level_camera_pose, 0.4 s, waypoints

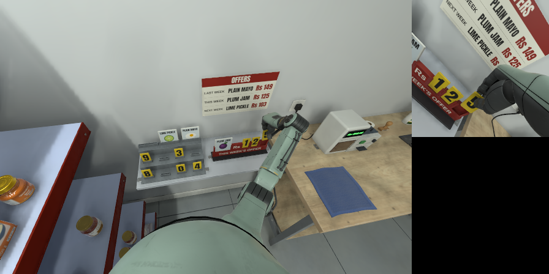R 339 670 628, 15 97 20, -28 -15 95, 0, tips 20 46 149, 27 65 149, 5 64 150, -16 60 146. Base. Head -6 49. Camera 852, 0 75 66, 100 0 0
R585667407515597520472485595000t500500500i500500500m500500500r500500500 B500500500 E500500

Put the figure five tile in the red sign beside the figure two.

R585669408515597519471485595000t500518494i500491497m500494497
